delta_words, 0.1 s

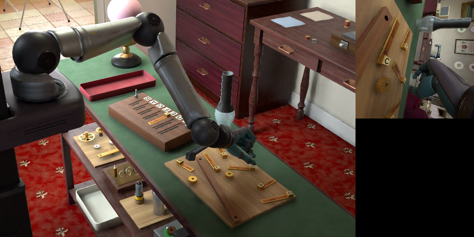R 243 886 1270, 74 67 -8, 11 1 99, 11, tips 15 29 124, 15 65 125, 6 43 74, -10 40 66, -21 39 59. Base. Camera 940, 1 51 86, 100 -2 0

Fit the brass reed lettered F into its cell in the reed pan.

R down 4 near 1 close 1t500501500i500500500m500500500r500499499l500500500 B500500500
